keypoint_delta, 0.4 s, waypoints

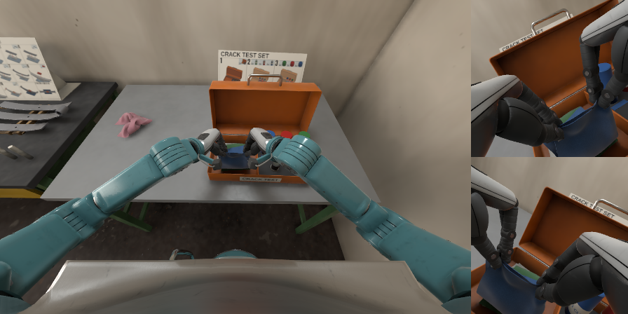R 38 419 328, -36 92 17, -11 -22 97, 0, tips 14 37 125, 20 48 125, 3 47 126. L -41 424 328, 36 92 17, -10 22 -97, 0, tips 15 -39 126, 21 -50 126, 5 -49 127. Base. Head 0 54. Camera 1399, 0 81 58, 100 0 0

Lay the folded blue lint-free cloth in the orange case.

R498551592501499440501510441t503525490i500485494m501493496 L498553592500497439500507440t502475490i498515494m500509495
